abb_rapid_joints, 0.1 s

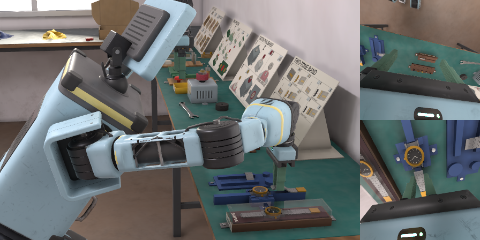R joints 141 31 -101 84 -77 88 -129, 596 -178 50, 0 0 -100, 0 100 0, 21. L joints 163 47 -78 111 131 -115 76, 371 222 287, 0 0 -100, 0 100 0, 110. Torso joints 257. Base. Camera 145 -1510 693, 12 94 -31, 99 -13 0
T_ROB_R: MoveAbsJ [140.6,31.4,-101.1,84.0,-77.2,87.7,-128.7], vmax, fine, tool0;
T_ROB_R: g_MoveTo 21.3;
T_ROB_L: MoveAbsJ [163.2,47.5,-77.5,110.6,131.1,-115.1,75.6], vmax, fine, tool0;
T_ROB_L: g_MoveTo 110.0;
Set_torso [256.9];
Set_base [0.0,0.0,0.0];

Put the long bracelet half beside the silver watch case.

T_ROB_R: MoveAbsJ [140.6,31.4,-101.1,84.0,-77.1,87.8,-128.7], vmax, fine, tool0;
T_ROB_R: g_MoveTo 0.0;
